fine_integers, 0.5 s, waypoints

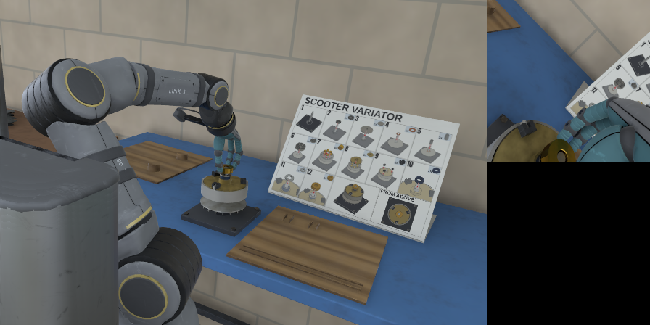R 470 123 130, 2 1 -100, 100 -9 2, 29, tips 14 19 104, 20 60 105, 4 61 105. Base. Camera -340 -296 456, 86 40 -32, 45 -89 9
46974,12252,13007,23105,21210,284,2933,1372,1860,10426,2010,6047,10504,425,6059,10528,0,0,0

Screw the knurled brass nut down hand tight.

46916,12309,13055,8452,30083,202,3430,1375,1674,10423,2008,6246,10502,427,6199,10526,-3,-14,1
